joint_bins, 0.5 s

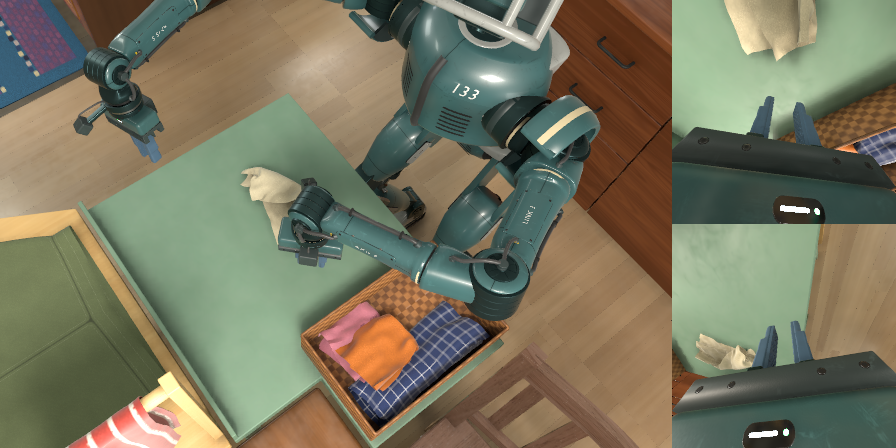R joints 99 40 -100 60 -68 85 4, 587 -281 100, 0 26 -97, 25 -93 -25, 20. L joints 104 26 -103 96 102 -82 -69, 461 81 83, 0 0 -100, -69 72 0, 28. Torso joints 246. Base. Camera 734 437 1212, -28 -31 -91, -79 61 4

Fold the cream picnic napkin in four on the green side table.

128 128 128 128 128 128 128 47 128 121 120 139 127 140 211 59 128 128 128 128
